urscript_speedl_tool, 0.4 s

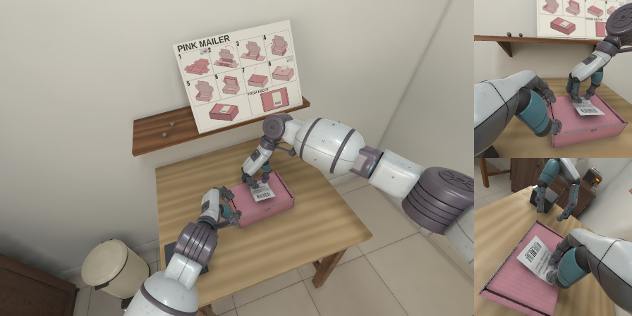R 19 680 526, 13 99 5, -94 14 -32, 14, tips 21 41 153, 30 76 154, 6 76 154. L -82 639 400, 46 80 38, 44 16 -88, 45, tips 21 -25 153, 30 -91 155, 6 -91 154. Base. Camera 1551, -8 71 70, 99 11 0

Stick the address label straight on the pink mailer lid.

speedl(in_tool([0.000, 0.000, 0.000, 0.00, 0.00, 0.00]), a=5) # right
rq_move(196) # right
set_thumb([0.000, 0.000, 0.000]) # right
set_index([0.000, 0.000, 0.000]) # right
set_middle([0.000, 0.000, 0.000]) # right
speedl(in_tool([-0.066, -0.063, 0.020, -0.39, 0.48, -0.36]), a=5) # left
rq_move(157) # left
set_thumb([0.000, 0.000, 0.000]) # left
set_index([0.000, 0.000, 0.000]) # left
set_middle([0.000, 0.000, 0.000]) # left
set_base([0.000, 0.000, 0.000])
